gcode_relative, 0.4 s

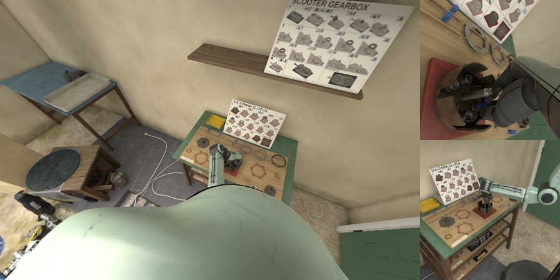R 526 44 72, -20 -29 -94, 83 -56 0, 0, tips 20 42 149, 22 68 150, 8 54 78, -13 51 69. Base. Camera 52 20 986, 53 25 -81, 43 -90 0

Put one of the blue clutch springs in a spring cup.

G91 G1 X0.0 Y0.7 Z-4.1 A0.0 B0.0 C0.0 S0.0
